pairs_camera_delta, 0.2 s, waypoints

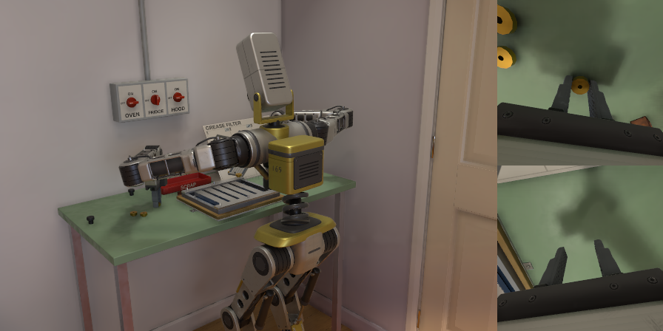R 138 -19 2140, 2 96 27, 72 -20 66, 45. L -368 152 1859, 3 96 27, 13 -27 95, 26. Base. Camera 652, -3 -96 -27

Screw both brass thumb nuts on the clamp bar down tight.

R: position x=-39 y=+2 z=-18 rotation rx=-0.3 ry=-8.5 rz=-2.4 | L: position x=+0 y=-8 z=-2 grip=-10 | base forward=+0 left=+0 turn_left=+0.0
